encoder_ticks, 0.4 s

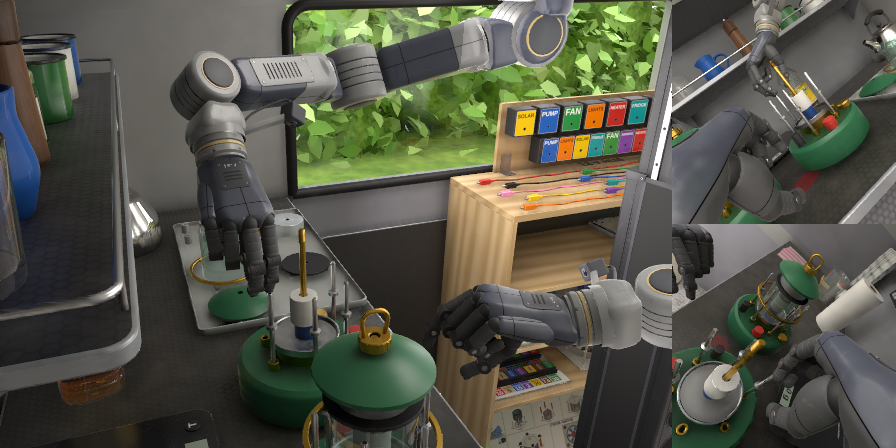R joints 13 79 -67 35 104 -76 -67, 639 -51 173, 1 8 -100, 13 99 8, 24, tips 14 27 125, 24 66 125, 6 66 126, -10 40 66, -22 39 59. L joints 85 49 -126 110 -40 -9 80, 457 89 88, 53 -37 -77, -63 44 -64, 29, tips 15 -16 124, 15 -77 125, 6 -44 74, -10 -40 66, -21 -39 59. Torso joints 643. Base. Camera 858 524 503, -45 -80 -40, -87 50 0
2201,2952,1281,2447,3228,1181,1280,24,14,27,125,24,66,125,6,66,126,-10,40,66,-22,39,59,3016,2607,609,3304,1596,1940,2958,29,15,-16,124,15,-77,125,6,-44,74,-10,-40,66,-21,-39,59,643,0,0,2048

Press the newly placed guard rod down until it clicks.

2241,2968,1284,2513,3207,1167,1337,26,15,27,125,24,68,126,6,66,126,-10,40,66,-21,39,59,3020,2608,605,3310,1595,1937,2957,29,15,-17,124,15,-77,125,6,-44,74,-10,-40,66,-21,-39,60,643,0,0,2048
